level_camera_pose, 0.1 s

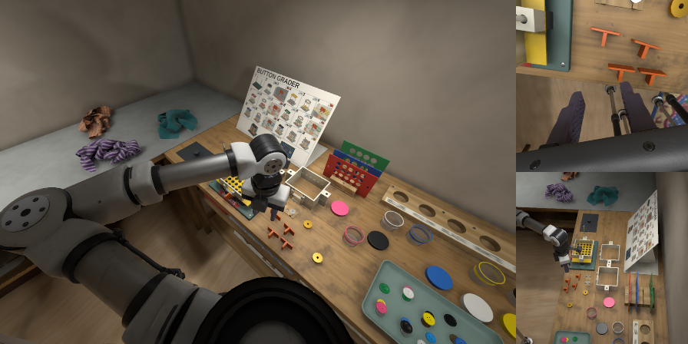R 18 490 297, 0 100 1, 93 0 -37, 42. Base. Head 10 47. Camera 594, 0 73 68, 100 0 0
R505622324500600501593500463042 B500500500 E500500

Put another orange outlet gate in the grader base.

R517621322500600500578500437042 E501500
